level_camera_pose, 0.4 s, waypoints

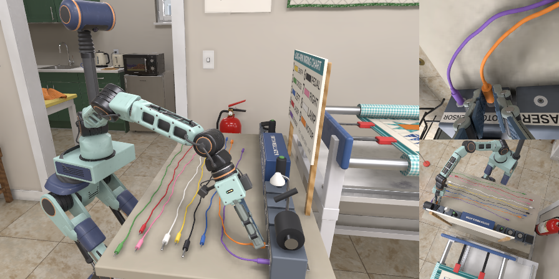R 120 498 595, 44 85 -29, 14 26 96, 15. Base. Camera 548, 0 35 94, 100 0 0
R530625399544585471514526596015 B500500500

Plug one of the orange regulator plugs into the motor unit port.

R535624399546584470514526596000
